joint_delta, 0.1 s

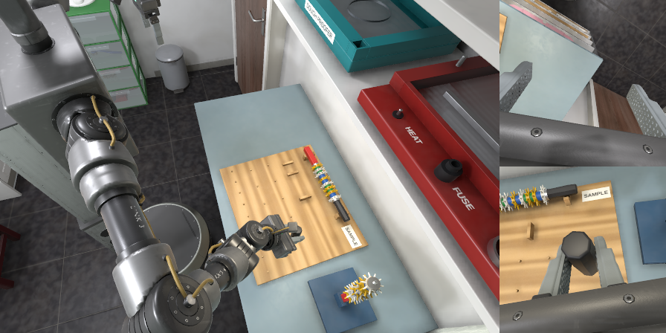R joints 56 95 -105 119 10 -30 -90, 427 -567 210, 76 -12 -64, -15 -99 0, 27. L joints 150 28 -119 137 -53 38 -162, 350 189 493, 0 0 -100, 0 100 0, 110. Torso joints 927. Base. Camera 144 -731 1017, 30 46 -83, 84 -54 1

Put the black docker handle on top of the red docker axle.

R534556576515367489593473 L500501500500500500500500 B500500500
